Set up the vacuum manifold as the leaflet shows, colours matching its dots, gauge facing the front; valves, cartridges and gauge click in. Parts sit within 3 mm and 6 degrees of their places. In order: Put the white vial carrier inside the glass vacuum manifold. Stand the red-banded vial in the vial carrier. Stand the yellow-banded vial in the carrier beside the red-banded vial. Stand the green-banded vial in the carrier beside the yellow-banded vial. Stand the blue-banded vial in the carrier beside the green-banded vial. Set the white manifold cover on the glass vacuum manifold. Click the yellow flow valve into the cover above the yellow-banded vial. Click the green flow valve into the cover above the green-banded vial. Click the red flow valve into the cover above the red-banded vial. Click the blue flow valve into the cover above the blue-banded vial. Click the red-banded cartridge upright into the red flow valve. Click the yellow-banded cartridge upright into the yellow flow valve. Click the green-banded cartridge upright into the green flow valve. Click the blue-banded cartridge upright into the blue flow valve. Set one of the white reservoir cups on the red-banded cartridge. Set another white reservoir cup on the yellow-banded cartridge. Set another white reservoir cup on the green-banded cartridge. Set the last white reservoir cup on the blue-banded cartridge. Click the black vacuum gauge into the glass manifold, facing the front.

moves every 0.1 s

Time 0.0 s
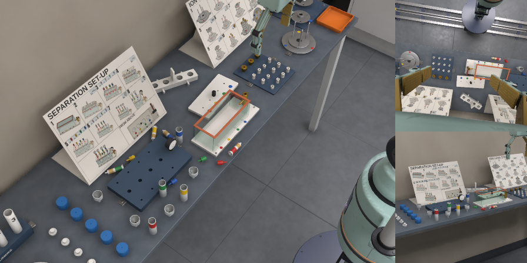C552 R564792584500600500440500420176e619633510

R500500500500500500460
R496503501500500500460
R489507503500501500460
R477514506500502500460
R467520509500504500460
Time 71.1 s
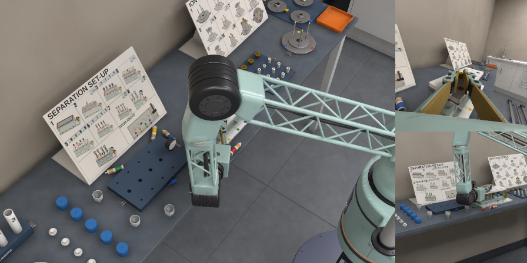C552 R519842537513507599599499487014e509717454

R500501500499500500510
hold
hold
hold
R500499499
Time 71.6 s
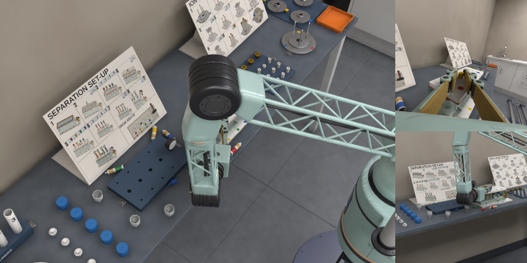C552 R519842537513508599599499487024e509717454

R499494494
R499488489499501501500
R498484485496503503500
R498484485493506505500
R496487484487510509500
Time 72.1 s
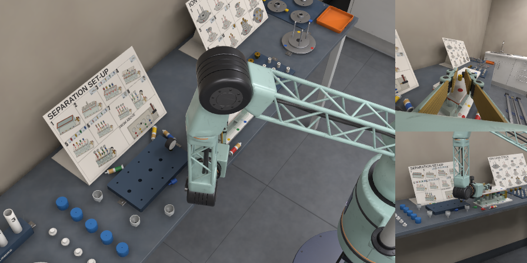C552 R518835531517515597598503482024e514707450

R493492483481514512500
R491496483477516515500
R489501483475518517500
R489503484475518517500
R488504485474518517500
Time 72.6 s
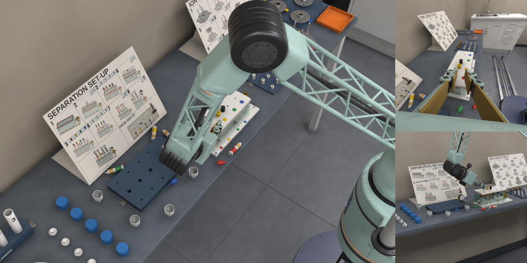C552 R513835522533556576586516451024e531681457

R489504485474518518500
R488504485473518518500
R488505484473518518500
R488507484473518518500
R489510486475517517500
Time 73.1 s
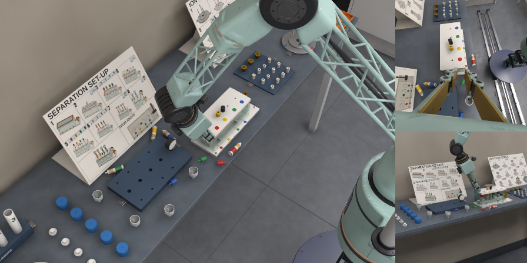C552 R507837513528590534561511422024e547664474

R490513488477515516500
R494517493481513513500
R499520498486510510500
R501527501491505506500
R503533502
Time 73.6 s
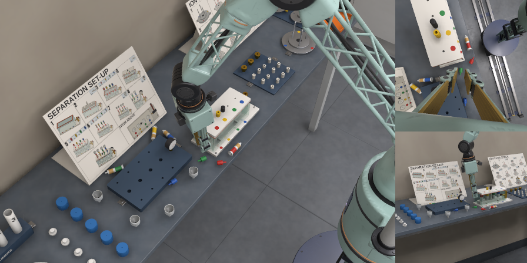C552 R505848511515598508547500412024e552663488

R503535502
R503532502
R502524501
R502516500
R501508500
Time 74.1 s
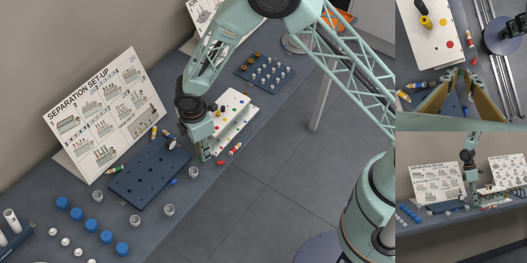C552 R506861512515599507546499411024e544671492

hold
hold
hold
hold
hold
R501506500
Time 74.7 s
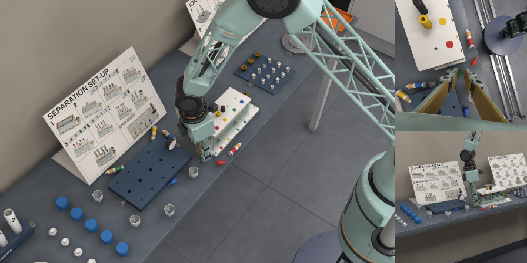C552 R506861512515599508546500411024e544672492

R501512500500501499500
R501515500
R500511500500500500500
R500506500
hold
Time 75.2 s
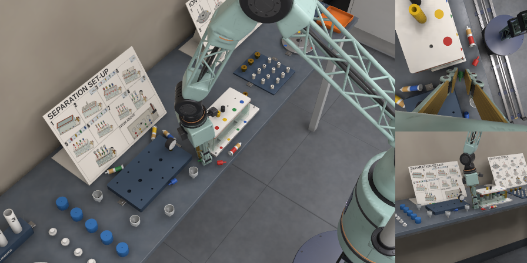C552 R507867512516598507546499411024e540676493

hold
R501500500500500500487
hold
hold
hold
hold
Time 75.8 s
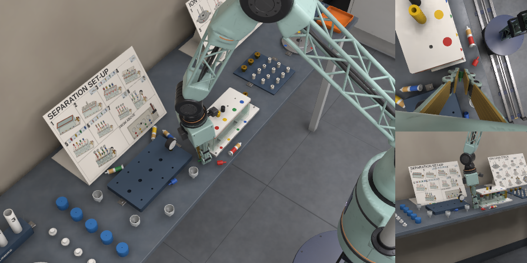C552 R507867512515599507546499411015e540675493

hold
R500499500
R499491500
R498481500501500500500
R498472499
R497467499
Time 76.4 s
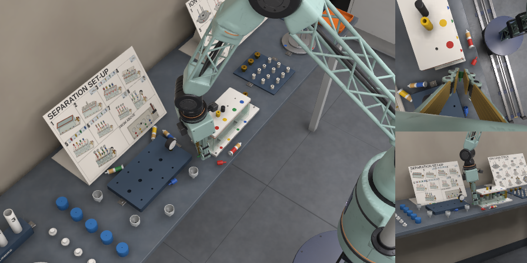C552 R506858512515599508546501411015e544671491

R497462499500501499500
R495459502499502499500
R491458510499504499500
R486461521500507499500
R479470535500509499500
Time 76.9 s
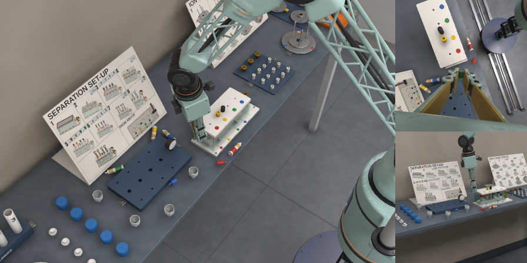C552 R502837517516599507539500408015e556660490

R473483545500510499500
R470497552500511500500
R471509551501511500500
R475524545502511501500
R479538535502510501500
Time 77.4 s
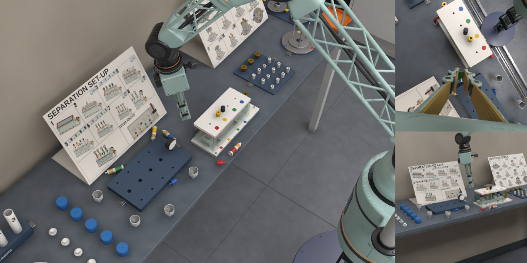C552 R488840541519598502521498402015e549670505

R485549526502510502500
R489553518502508502500
R494549512502506502500
R497540506502504502500
R499528502
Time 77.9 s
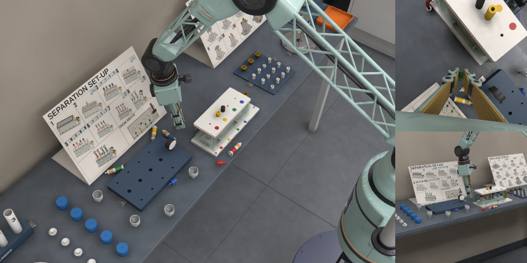C552 R484863547518598501509499400015e538688515

R500519500501501502500
R500509500
hold
hold
hold
R500501500500500500511
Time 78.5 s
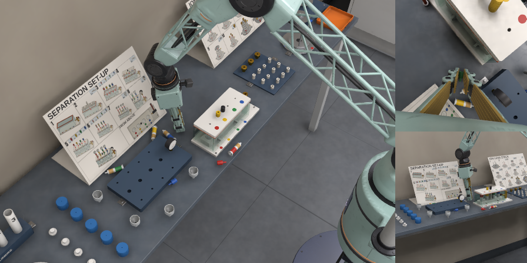C552 R484866548517599502509500400015e536690516

hold
hold
hold
R499496500
R499490500
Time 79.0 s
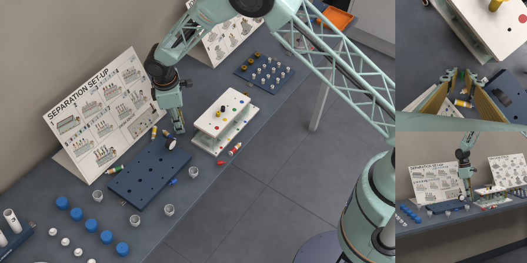C552 R484866548517599502509500400026e536690516

R499485500500500501500
R499485500499500505500
R500490500499500509500
R504496501498500513500
R505500501498500514500
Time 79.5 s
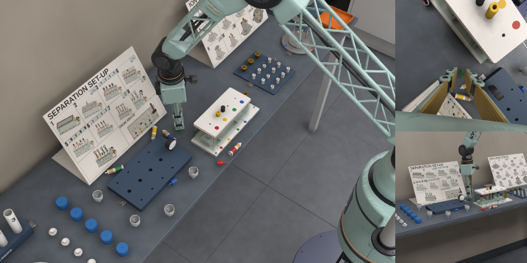C552 R484861547506600501509500400026e543682516

R506501502498500513500
R505501501499500510500
R504501501499500507500
R503501500
R501500500
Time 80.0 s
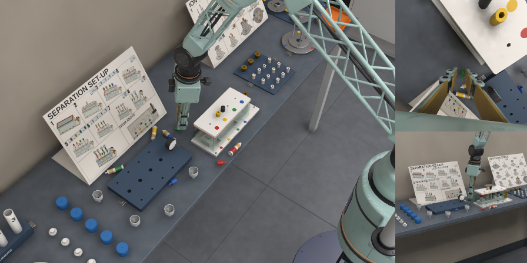C552 R486861548490599499509500400026e550677519

hold
hold
hold
R501500497
R501500495
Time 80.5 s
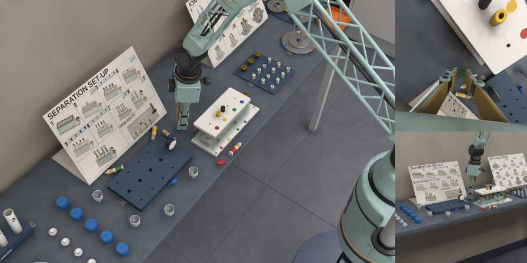C552 R487861548490600499509500400026e550677519

R501500496
hold
R500500500
hold
R500501500
R500507500
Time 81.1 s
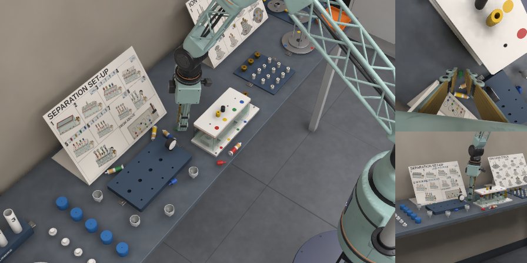C552 R487861547490600499509500400026e549676518

R500512500
R499514499
R500511499
R500507500
hold
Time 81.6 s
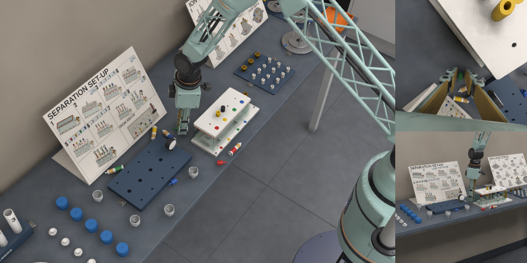C552 R487867546490600499509500400026e547680520

hold
hold
R500500500500501500474
hold
hold
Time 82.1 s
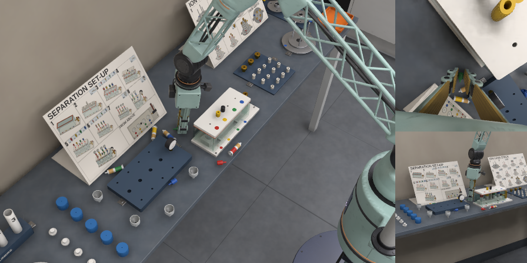C552 R487867547490600499508500400020e547680520

hold
hold
hold
R500498500
R500491500499501500500
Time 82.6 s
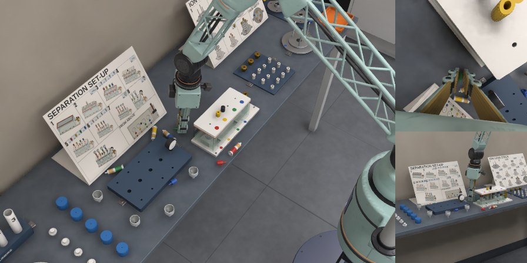C552 R487866546490600499508500400014e547680520

R500483500498502498500
R501474500494506494500
R503469501490511489500
R506465502485516485500
R509463502482518483500
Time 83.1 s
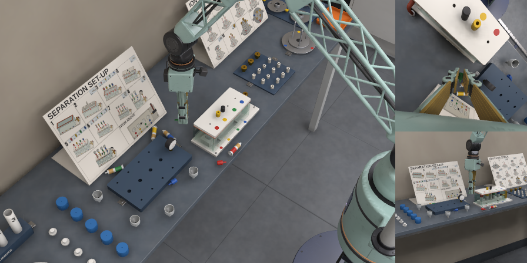C552 R488851547504599485489485402014e551677521

R510464502480520482500
R510466502479520482500
R511470503479520481500
R513472503478521480500
R517474504478521480500
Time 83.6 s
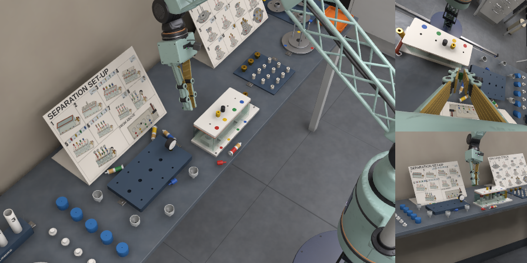C552 R494834548521584449448466422014e550687535

R520477506478521481500
R524481507477522481500
R527486507477522480500
R530492508477522480500
R532496509477521480500
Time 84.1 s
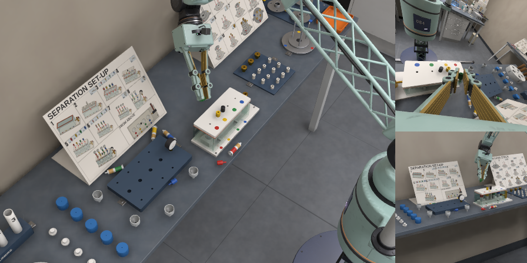C552 R507826551517553417413468462014e555702557

R533501510478521481500
R534504511478521481500
R534509510480520482500
R531513509483518484500
R525516507486514487500
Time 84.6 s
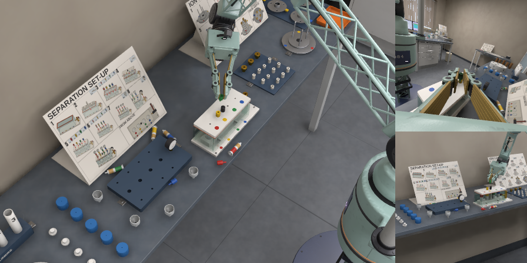C552 R524830556495519402400491503014e568718580

R519518506490510490500
R513516505493506493500
R509511502496504496500
R505505501
R502502500
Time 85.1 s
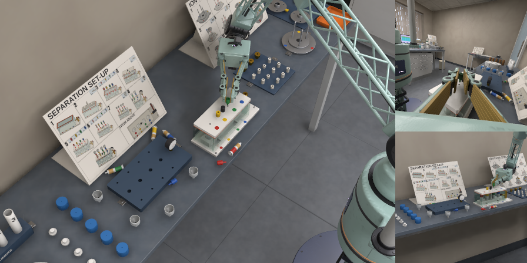C552 R529836558487510401401500513014e574727588

hold
hold
R500501501499500500500
R500503501
R500506501
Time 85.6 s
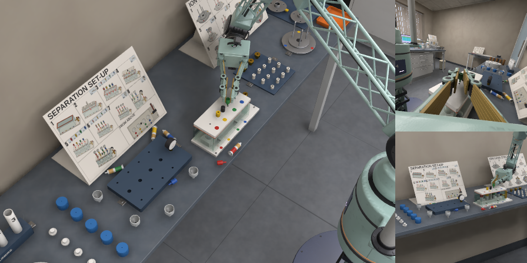C552 R529837558487510401401500513014e574728588

R500506500499500500500
R501506500
R500505500
R500503500
hold
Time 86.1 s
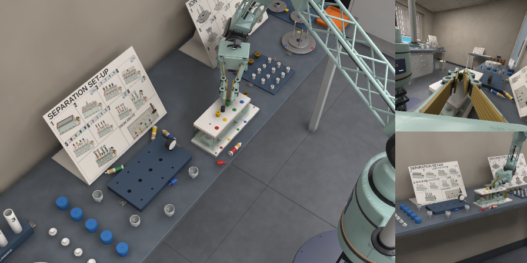C552 R529839558487509401401500513014e574731589

hold
R500503500
R500506500
R500508500
R500508500
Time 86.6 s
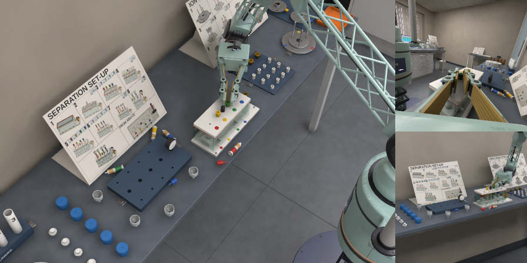C552 R529841558487509401401500513014e573733590

R500508500
R500511500
R500512500
R500513499
hold
